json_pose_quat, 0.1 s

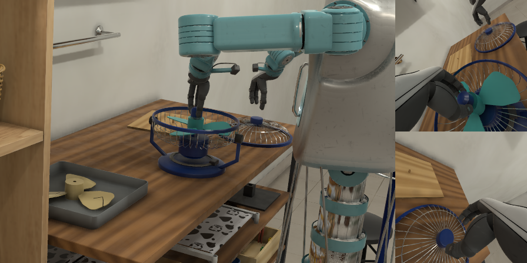R 356 -487 119, 0 0 -100, 57 -82 0, 60, tips 15 9 124, 21 84 125, 4 84 125. L 447 -62 171, 0 1 -100, -49 87 1, 26, tips 16 -25 124, 21 -67 126, 4 -65 125. Base. Camera -67 1688 642, 27 -92 -28, -95 -30 9
{"right": {"position": [0.356, -0.487, 0.119], "rotation": [0.001, 0.955, 0.296, -0.002], "gripper": 0.060, "thumb": [0.015, 0.009, 0.124], "index": [0.021, 0.084, 0.125], "middle": [0.004, 0.084, 0.125]}, "left": {"position": [0.447, -0.062, 0.171], "rotation": [0.004, -0.255, 0.967, 0.005], "gripper": 0.026, "thumb": [0.016, -0.025, 0.124], "index": [0.021, -0.067, 0.126], "middle": [0.004, -0.065, 0.125]}, "base": [0.000, 0.000, 0.000]}

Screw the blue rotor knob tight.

{"left": {"position": [0.448, -0.061, 0.171], "rotation": [0.001, -0.101, 0.995, 0.003], "gripper": 0.011, "thumb": [0.017, -0.041, 0.120], "index": [0.021, -0.054, 0.122], "middle": [0.004, -0.059, 0.123]}}
